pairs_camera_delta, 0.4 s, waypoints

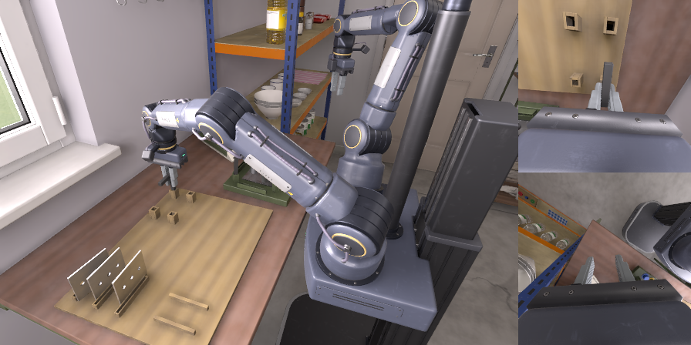R 295 -315 1178, -2 84 54, 29 52 -80, 40. L -273 29 964, -1 83 56, -95 -19 26, 11. Base. Camera 1482, 2 -84 -54

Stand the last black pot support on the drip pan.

L: position x=+3 y=-35 z=-22 rotation rx=-0.1 ry=-0.9 rz=-0.6 grip=-11 | base forward=+0 left=+0 turn_left=+0.0
